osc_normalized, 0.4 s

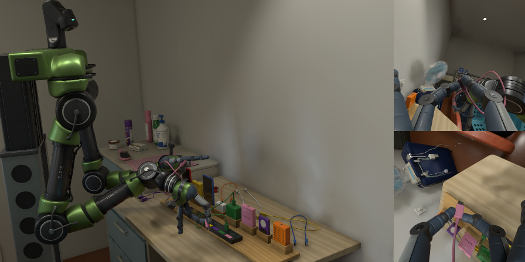R 446 -315 155, 50 -31 -81, -57 59 -58, 54, tips 0 -14 146, 12 104 128, -12 9 141. L 425 -108 303, 27 -90 33, -96 -23 17, 48, tips 0 11 149, 12 -103 128, -12 -5 144. Base. Camera 161 -1550 748, 21 95 -23, 97 -23 -5

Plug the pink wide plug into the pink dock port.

[0.153, 0.080, -0.018, 0.090, -0.103, -0.013, 0.38, 0.000, 0.000, 0.000, 0.000, 0.000, 0.000, 0.000, 0.000, 0.000, -0.340, 0.229, -0.505, 0.274, 0.094, 0.288, 0.47, 0.000, 0.000, 0.000, 0.000, 0.000, 0.000, 0.000, 0.000, 0.000, 0.000, 0.000, 0.000]
